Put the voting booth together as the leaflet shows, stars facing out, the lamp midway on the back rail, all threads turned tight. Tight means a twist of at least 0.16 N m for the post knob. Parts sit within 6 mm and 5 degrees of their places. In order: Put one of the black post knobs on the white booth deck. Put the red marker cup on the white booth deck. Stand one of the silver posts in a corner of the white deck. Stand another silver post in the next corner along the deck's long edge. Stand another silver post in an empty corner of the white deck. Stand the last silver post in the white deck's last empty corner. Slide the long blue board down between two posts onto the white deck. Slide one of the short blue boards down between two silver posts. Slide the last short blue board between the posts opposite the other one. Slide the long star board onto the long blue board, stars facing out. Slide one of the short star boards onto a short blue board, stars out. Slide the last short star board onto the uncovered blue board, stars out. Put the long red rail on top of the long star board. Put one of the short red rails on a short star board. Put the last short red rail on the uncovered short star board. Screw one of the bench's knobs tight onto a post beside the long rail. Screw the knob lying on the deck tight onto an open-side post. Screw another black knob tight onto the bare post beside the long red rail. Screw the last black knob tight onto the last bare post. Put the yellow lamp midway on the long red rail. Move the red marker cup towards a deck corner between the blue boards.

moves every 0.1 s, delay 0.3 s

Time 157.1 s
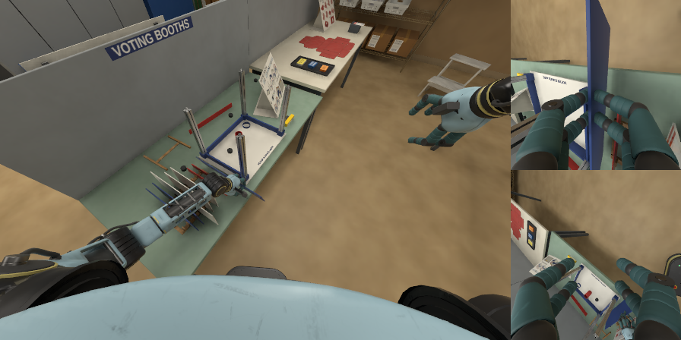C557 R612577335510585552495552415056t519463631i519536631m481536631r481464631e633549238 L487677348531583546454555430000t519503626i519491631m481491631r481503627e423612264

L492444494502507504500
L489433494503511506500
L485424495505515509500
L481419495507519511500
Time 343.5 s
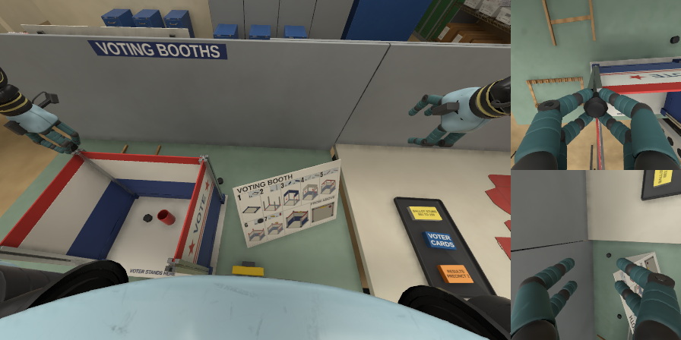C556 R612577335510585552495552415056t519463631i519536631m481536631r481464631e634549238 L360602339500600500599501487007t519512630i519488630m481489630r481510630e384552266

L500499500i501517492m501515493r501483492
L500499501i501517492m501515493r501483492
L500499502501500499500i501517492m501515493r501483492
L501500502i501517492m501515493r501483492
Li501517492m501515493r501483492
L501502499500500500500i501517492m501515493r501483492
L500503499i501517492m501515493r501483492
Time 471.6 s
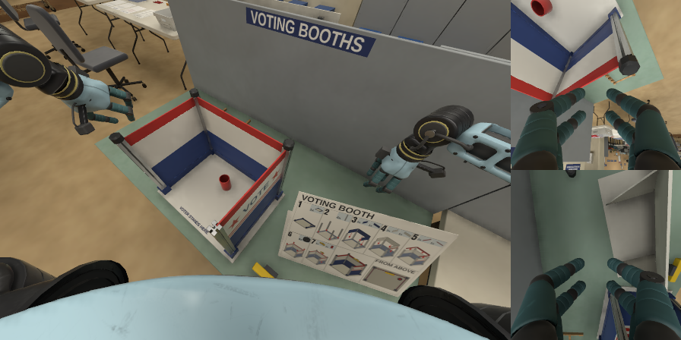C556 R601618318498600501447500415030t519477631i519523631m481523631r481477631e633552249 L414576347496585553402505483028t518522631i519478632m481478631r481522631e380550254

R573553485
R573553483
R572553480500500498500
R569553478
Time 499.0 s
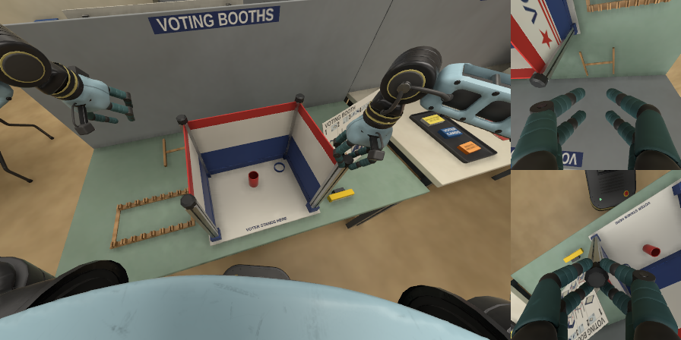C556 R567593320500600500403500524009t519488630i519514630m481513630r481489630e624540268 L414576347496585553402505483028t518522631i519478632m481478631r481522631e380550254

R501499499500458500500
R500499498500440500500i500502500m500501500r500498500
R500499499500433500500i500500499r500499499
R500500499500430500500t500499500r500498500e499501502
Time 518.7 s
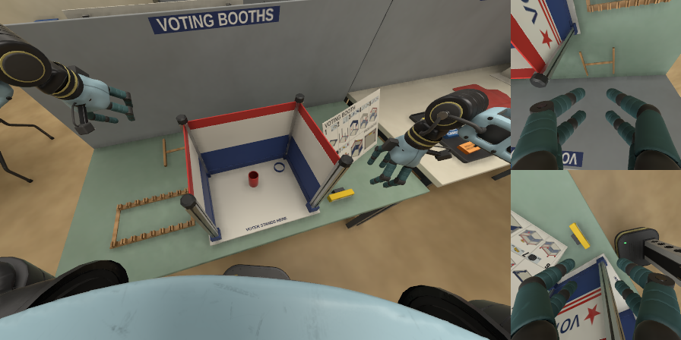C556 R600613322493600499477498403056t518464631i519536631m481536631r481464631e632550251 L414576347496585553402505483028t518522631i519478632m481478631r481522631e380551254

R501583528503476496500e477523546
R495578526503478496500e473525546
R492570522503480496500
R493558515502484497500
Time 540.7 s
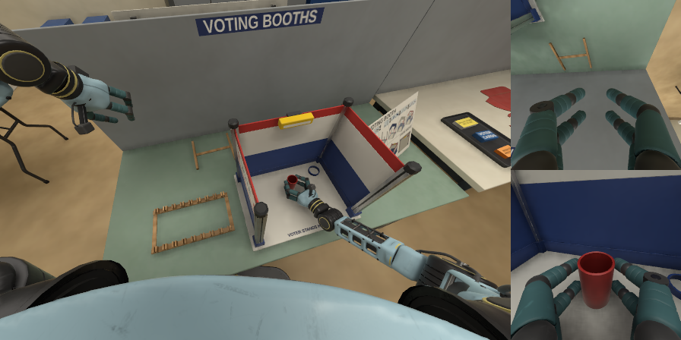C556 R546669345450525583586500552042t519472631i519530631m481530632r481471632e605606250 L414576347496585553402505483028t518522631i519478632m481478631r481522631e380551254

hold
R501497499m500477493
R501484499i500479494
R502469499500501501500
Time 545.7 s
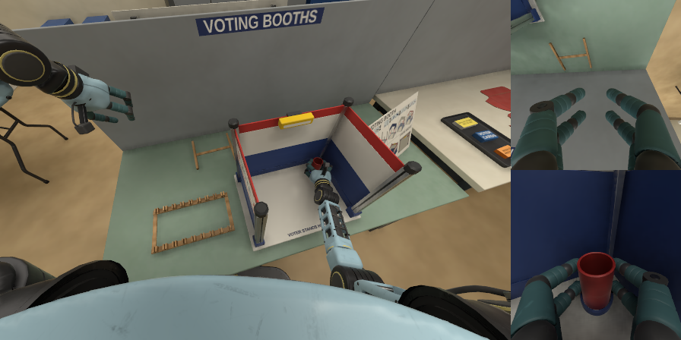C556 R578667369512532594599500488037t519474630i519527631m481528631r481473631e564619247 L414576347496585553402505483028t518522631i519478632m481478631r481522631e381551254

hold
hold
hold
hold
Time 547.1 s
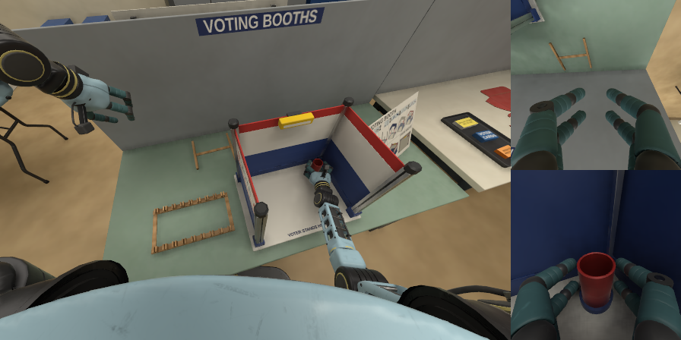C556 R578668369511530595599499489054t519465630i519535631m481536631r481465631e566619247 L414576347496585553402505483028t518522631i519478632m481478631r481522631e381551254

R497491471t500500501
R496489463
R498486457496498501500
R503483452489495503500
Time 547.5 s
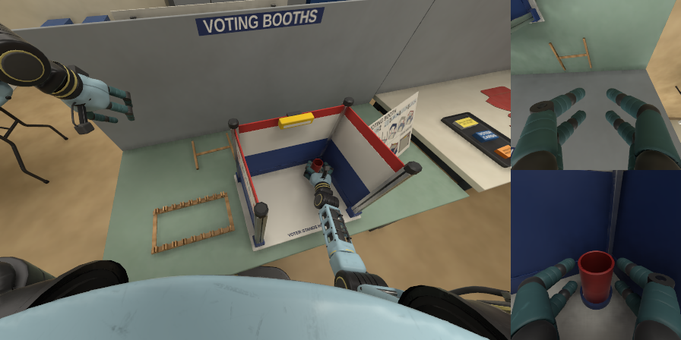C557 R578668366511530595599499489056t519464630i519536631m481536631r481464631e565620245 L414576347496585552402505483028t518522631i519478632m481478631r481522631e380550254

R505474449481492504500
R505462449474491505500
R499451454473495504500
R494446461475500502500
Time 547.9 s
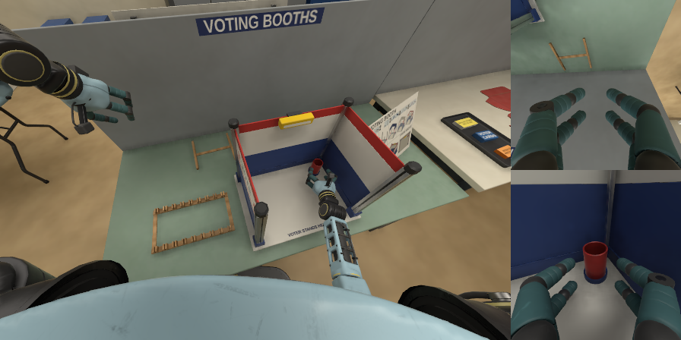C556 R578663352508536593600500491056t519464631i519536631m481536631r481464631e563621231 L414576347496585553402506483028t518522631i519478632m481478631r481522631e381551254

R490449470480505500500e471497499
R489458478484508499500e480498505
R492470486489507499500e490500506
R495482492493505499500e497500505
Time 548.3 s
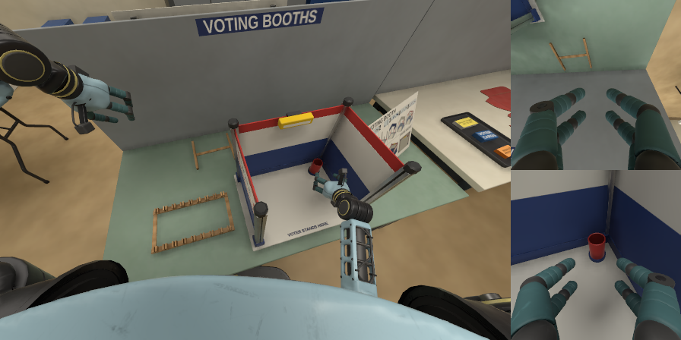C556 R577649338502561580600502496056t519464631i519536631m481536631r481464631e560619220 L414576348496585553402505483028t518522631i519478632m481478631r481522631e380551254

hold
hold
hold
hold
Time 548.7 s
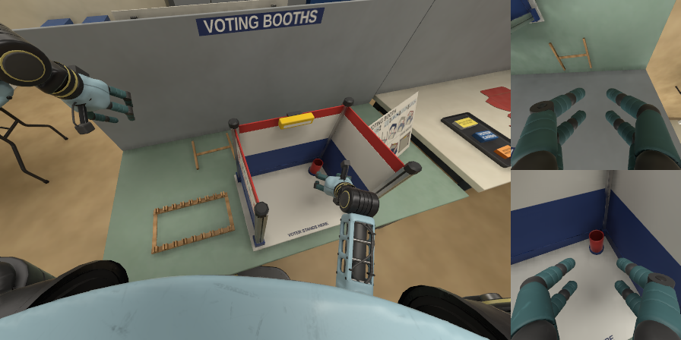C556 R574640333508570571599500489056t519464631i519536631m481536631r481464631e556619221 L414576348496585553402505483028t518522631i519478632m481478631r481522631e381551254

hold
hold
hold
hold
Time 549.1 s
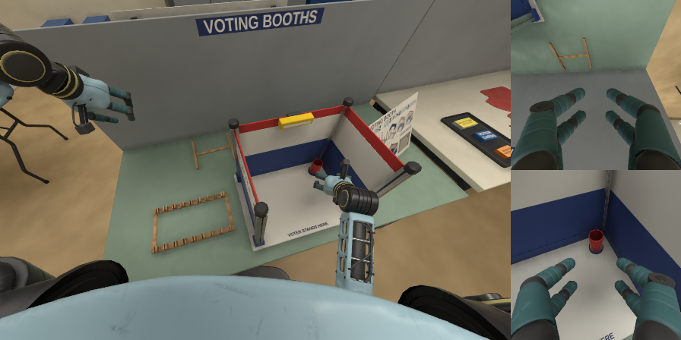C556 R574640333508570571599500489056t519464631i519536631m481536631r481464631e556619221 L414576348496585553402505483028t518522631i519478632m481478631r481522631e381551254

hold
hold
hold
hold
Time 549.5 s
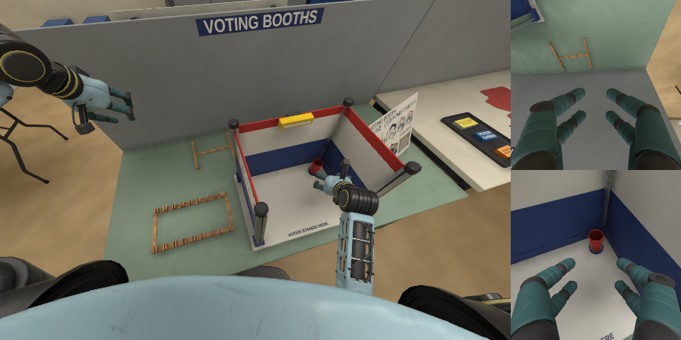C556 R574640333508570571599500489056t519464631i519536631m481536631r481464631e556619221 L414576347496585553402505483028t518522631i519478632m481478631r481522631e381551254

done
